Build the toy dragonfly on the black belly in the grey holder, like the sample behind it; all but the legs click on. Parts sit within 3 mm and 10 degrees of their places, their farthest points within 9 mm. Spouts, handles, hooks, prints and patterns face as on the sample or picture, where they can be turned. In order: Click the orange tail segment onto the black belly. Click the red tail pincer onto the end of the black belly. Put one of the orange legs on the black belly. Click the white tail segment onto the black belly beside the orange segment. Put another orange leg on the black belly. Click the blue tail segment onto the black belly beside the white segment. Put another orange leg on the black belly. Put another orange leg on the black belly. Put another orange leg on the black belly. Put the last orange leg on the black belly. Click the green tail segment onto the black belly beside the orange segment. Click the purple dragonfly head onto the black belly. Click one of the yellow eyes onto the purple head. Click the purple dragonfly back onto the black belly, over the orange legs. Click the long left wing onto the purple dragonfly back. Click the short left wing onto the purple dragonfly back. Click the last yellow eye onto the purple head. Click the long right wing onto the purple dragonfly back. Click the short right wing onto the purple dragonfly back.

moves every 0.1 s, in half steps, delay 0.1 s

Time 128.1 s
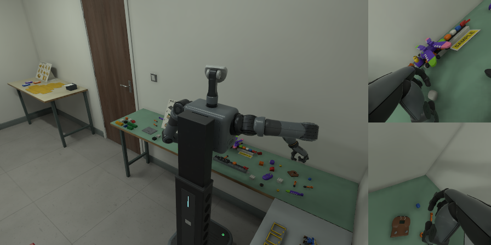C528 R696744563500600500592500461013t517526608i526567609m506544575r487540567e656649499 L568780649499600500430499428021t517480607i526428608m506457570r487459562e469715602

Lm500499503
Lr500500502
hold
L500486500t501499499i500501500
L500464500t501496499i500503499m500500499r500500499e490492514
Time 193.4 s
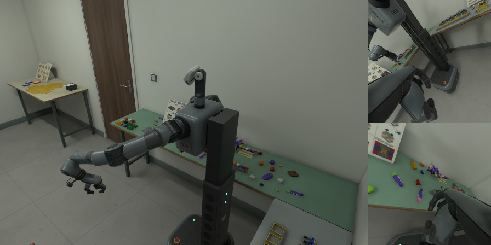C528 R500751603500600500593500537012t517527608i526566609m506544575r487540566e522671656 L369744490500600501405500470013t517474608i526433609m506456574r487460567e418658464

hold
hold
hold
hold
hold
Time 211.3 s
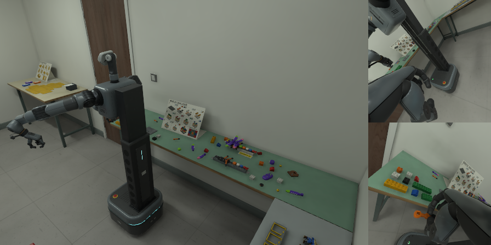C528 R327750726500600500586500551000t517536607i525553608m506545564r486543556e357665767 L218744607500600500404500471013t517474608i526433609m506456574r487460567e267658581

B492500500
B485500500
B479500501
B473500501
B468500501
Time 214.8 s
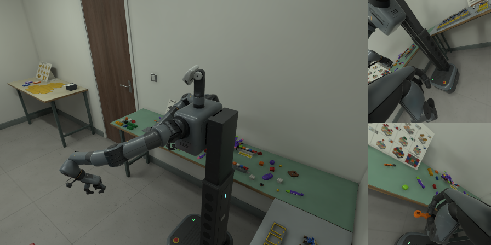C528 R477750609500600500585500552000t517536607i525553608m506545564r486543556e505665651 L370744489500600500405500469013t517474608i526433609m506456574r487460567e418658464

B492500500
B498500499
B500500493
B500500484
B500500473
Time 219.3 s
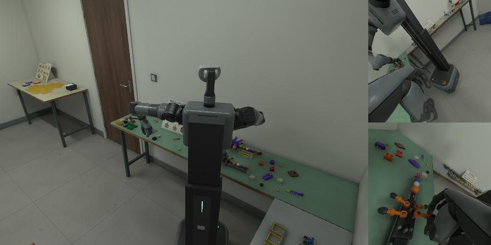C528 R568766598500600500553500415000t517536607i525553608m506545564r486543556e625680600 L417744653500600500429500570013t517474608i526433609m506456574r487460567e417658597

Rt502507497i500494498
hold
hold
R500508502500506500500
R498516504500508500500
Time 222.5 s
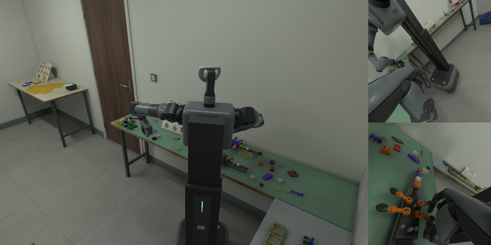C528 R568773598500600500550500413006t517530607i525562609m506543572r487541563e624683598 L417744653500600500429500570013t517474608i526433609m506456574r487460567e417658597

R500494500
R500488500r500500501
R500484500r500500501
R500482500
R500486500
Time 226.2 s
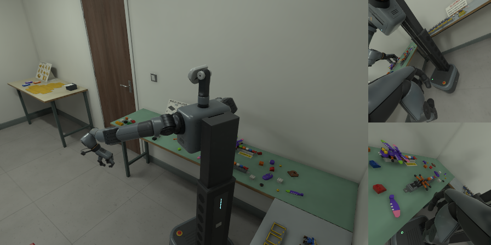C528 R515750606500600500595500468012t517527607i526566609m506544575r487540567e560673648 L366744546500600500400500505013t517474608i526433609m506456574r487460567e403658505

B500500568
B500500562
L502498502 B500500555
B500500547
B500500539
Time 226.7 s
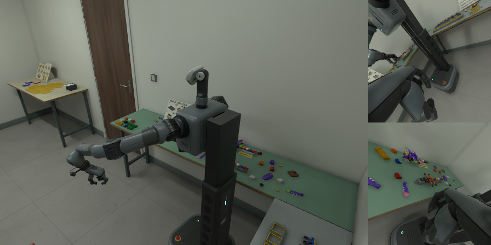C528 R497750599500600500600500494012t517527607i526566609m506544575r487540567e527673652 L368744502500600500402500479013t517474608i526433609m506456574r487460567e416658470

R502500502 L500500502 B500500530
B500500521
L500500504 B500500511
R502500502
hold
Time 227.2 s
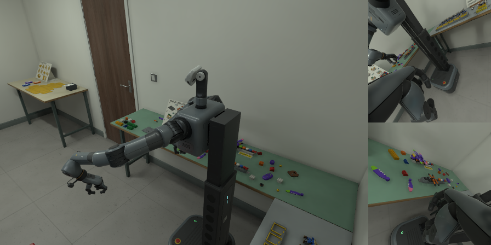C528 R491750596500600500600500503012t517527607i526566609m506544575r487540567e518673651 L371744489500600501404500471013t517474608i526433609m506456574r487460567e420658462

hold
hold
hold
hold
B503500500
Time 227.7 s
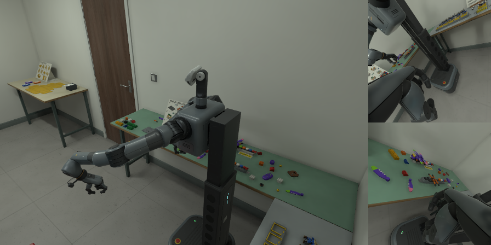C528 R492750596500600500600500503012t517527607i526566609m506544575r487540567e519672651 L371744489500600500404500471013t517474608i526433609m506456574r487460567e420658463

B508500500
B514500501
B520500501
B526500501
B531500500
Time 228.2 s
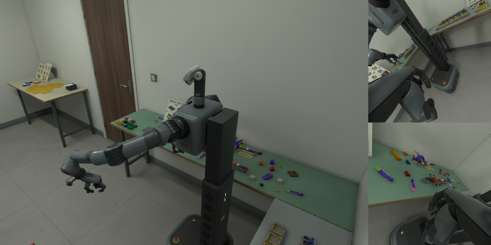C528 R488750599500600500600500503012t517527607i526566609m506544575r487540567e514672655 L367744492500600500404500471013t517474608i526433609m506456574r487460567e416658466

B536500500
B542500500
B547500501
B552500501
B556500501
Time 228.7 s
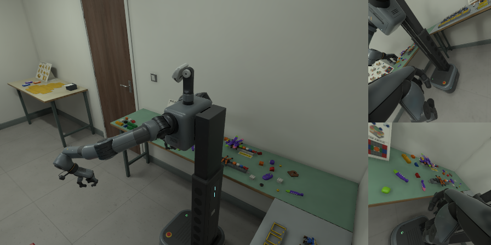C528 R471750612500600500600500503012t517527607i526566609m506544575r487540567e498672667 L351744505500600500404500471013t517474608i526433609m506456574r487460567e400658478

B559500501
B562500501
B566500501
B569500501
B571500501
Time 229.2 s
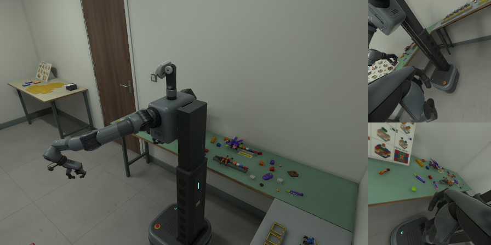C528 R446750632500600500600500503012t517527607i526566609m506544575r487540567e472672687 L326744524500600500405500470013t517474608i526433609m506456574r487460567e375658498

B572500501
B573500501
B574500501
B574500501
B574500501
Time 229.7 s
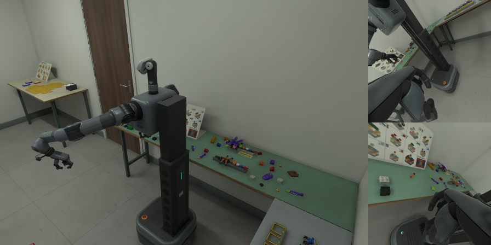C528 R415750656500600500600500503012t517527607i526566609m506544575r487540567e441672711 L295744548500600500405500470013t517474608i526433609m506456574r487460567e344658522

B573500501
B571500501
B569500501
B566500501
B564500501
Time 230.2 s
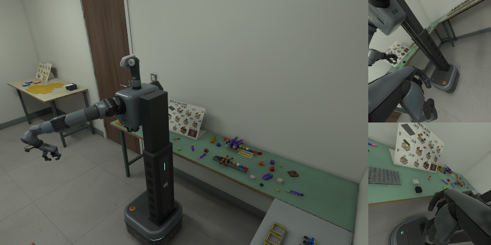C528 R383751679500600500600500504012t517527607i526566609m506544575r487540567e410672735 L264745571500600500405500470013t517474608i526433609m506456574r487460567e314658545

B561500501
B557500501
B552500501
B548500501
B544500501
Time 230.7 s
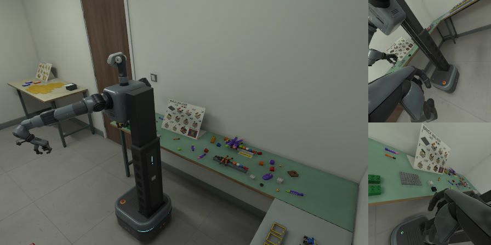C528 R358751699500600500600500504012t517527607i526566609m506544575r487540567e385672754 L239745590500600500405500469013t517474608i526433609m506456574r487460567e289658564

B539500500
B533500500
B527500500
B522500500
B516500500
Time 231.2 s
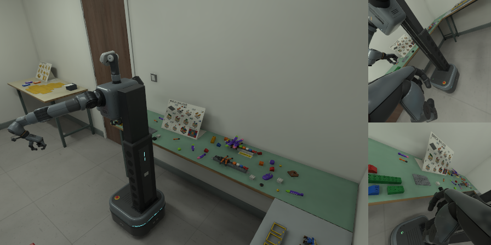C528 R341751711500600500600500504012t517527607i526566609m506544575r487540567e367672767 L222745602500600500405500469013t517474608i526433609m506456574r487460567e271658577

B510500500
hold
B501500495
B500500487
B500500477
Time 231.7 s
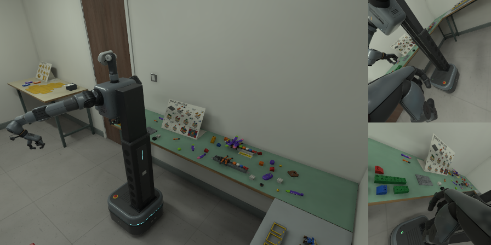C528 R338751714500600500600500504012t517527607i526566609m506544575r487540567e365673769 L220745605500600500405500469013t517474608i526433609m506456574r487460567e269658579

L500500504 B499500467
B500500459
R502500502 L500498504 B500500451
B500500445
L500500502 B500500438
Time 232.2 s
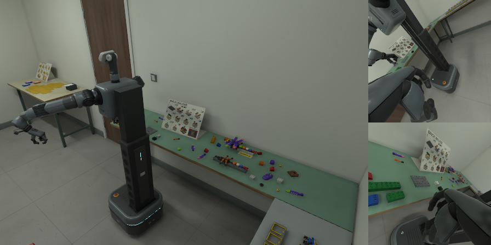C528 R347750718500600500600500492012t517527607i526566609m506544575r487540567e380672770 L215744625500600500402500481013t517474608i526433609m506456574r487460567e261658593

R502500500 B500500432
B500500427
L502498502 B500500423
L502498502 B500500419
B500500417
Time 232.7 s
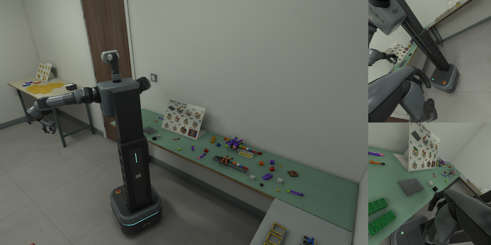C528 R365751724500600500594500467012t517527607i526566609m506544575r487540567e410672766 L214745668500600500400500507013t517474608i526433609m506456574r487460567e250659625

B500500416
B500500416
B500500417
B500500419
B500500422
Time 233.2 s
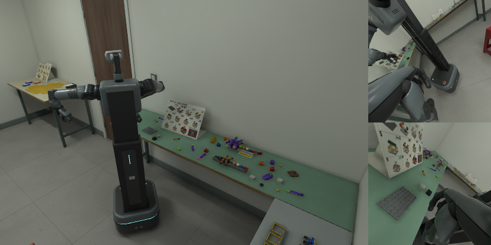C528 R388751725500600500580500440012t517527607i526566609m506544575r487540567e444672751 L227744717500600500407500537013t517474608i526433609m506456574r487460567e249659666

B500500426
B500500432
B500500438
L498500498 B500500444
B500500451
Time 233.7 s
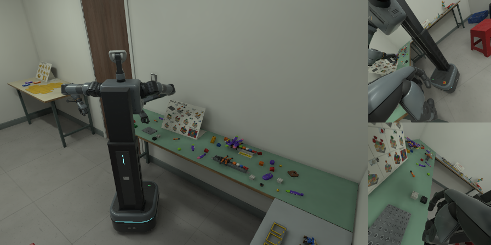C528 R408751720500600500561500421012t517527607i526566609m506544575r487540567e468672730 L250744755500600500420500560013t517474608i526433609m506456574r487460567e257659700

B500500459
B500500468
L498500498 B500500478
R498500500 B500500487
L496500496
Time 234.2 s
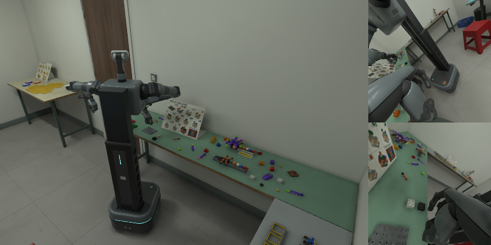C528 R418751715500600500549500413012t517527607i526566609m506544575r487540567e479672716 L267744773500600500430500571013t517474608i526433609m506456574r487460567e266659717

hold
hold
hold
hold
R502500524500486500500
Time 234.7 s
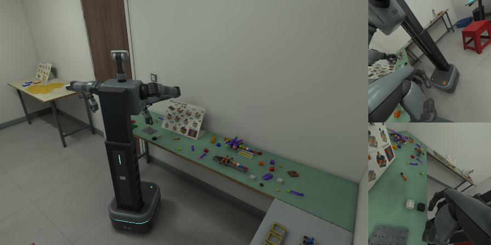C528 R417751715500600500548500412012t517527607i526566609m506544575r487540567e479673716 L267744773500600500430500571013t517474608i526433609m506456574r487460567e266658717

R503500552500470500500
R503500578500456500500
R503500596500446500500
R505500612500438500500
R506500620502432500500
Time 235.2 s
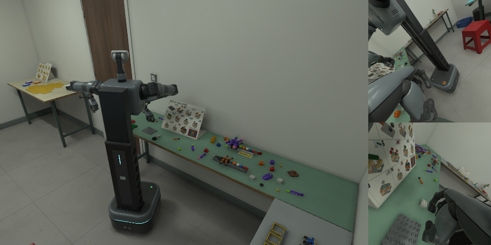C528 R418751730500600500572500431012t517527607i526566609m506544575r487540567e472669723 L267744772500600500430500571013t517474608i526433609m506456574r487460567e266658717

R506500626502428500500
R506502626500428500500
R506506628500428502500
R506514624502430502500
R505536614504434502500
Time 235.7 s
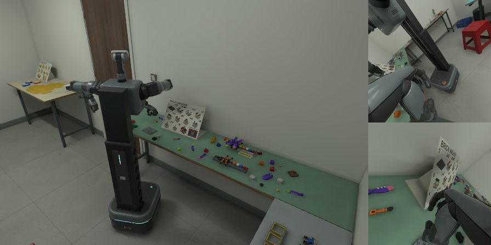C528 R420751763500600499599500488012t517527607i526566609m506544575r487540567e460660730 L267744772500600500430500571013t517474608i526433609m506456574r487460567e266658717

R505560596502444500500
R503576566502462500500
R500580538502476502500
R500570516
R500556504502496502500
